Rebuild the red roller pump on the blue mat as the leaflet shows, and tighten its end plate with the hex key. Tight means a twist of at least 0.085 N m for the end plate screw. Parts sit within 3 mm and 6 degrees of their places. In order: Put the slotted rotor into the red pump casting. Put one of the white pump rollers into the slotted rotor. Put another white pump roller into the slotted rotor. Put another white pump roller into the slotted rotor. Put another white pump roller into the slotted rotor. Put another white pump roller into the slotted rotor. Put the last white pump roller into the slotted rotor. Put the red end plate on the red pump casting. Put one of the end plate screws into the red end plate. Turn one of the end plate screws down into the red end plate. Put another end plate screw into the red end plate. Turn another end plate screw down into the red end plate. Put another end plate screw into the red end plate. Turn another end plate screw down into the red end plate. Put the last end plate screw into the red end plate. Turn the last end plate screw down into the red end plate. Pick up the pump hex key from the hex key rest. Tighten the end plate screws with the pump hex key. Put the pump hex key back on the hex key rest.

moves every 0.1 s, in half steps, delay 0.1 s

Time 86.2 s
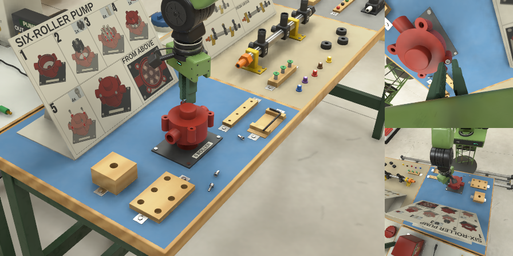C536 R497680521500600500441500581015e563533477

R508454475500488500503
R520454440500480500500
R529472410500474500507
R537490391500470500500
R539510387500468500500
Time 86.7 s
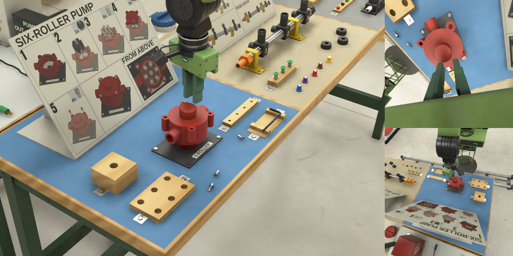C536 R501672509500600500431500572023e570525467

R537536391498468500500
R533552398498470500500
R525568421500472500500
R519576444500474500500
R511572471498480500500
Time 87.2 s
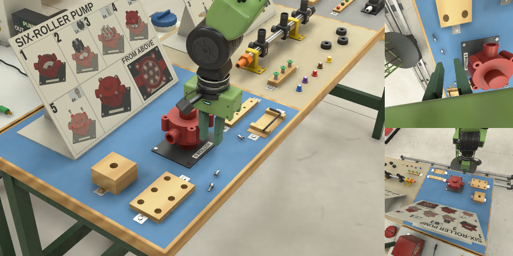C536 R510682481500600501413499549023e569523455

R504556488498488500500
R501532496500494500500
R500510498500498500500
hold
hold
